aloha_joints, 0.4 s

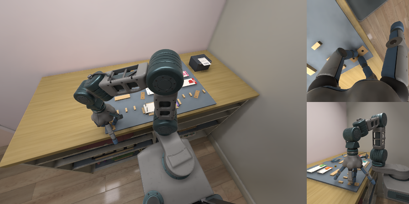R joints -7 -62 -3 121 0 62 -30, 329 295 991, 0 0 -100, -17 99 0, 7, tips 0 -13 158, 113 0 147, 0 13 158, -113 0 147. Torso joints 581. Base. Head -17 53. Camera 11 142 1544, 57 -17 -80, -29 -96 0
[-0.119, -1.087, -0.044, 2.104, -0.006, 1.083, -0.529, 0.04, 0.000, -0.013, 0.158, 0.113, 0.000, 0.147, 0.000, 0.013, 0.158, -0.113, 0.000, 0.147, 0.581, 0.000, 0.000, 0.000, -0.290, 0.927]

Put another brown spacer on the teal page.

[-0.074, -1.074, -0.182, 2.039, -0.011, 1.284, -0.546, 0.00, 0.000, -0.009, 0.156, 0.113, 0.000, 0.148, 0.000, 0.007, 0.155, -0.112, 0.000, 0.148, 0.581, 0.000, 0.000, 0.000, -0.290, 0.927]
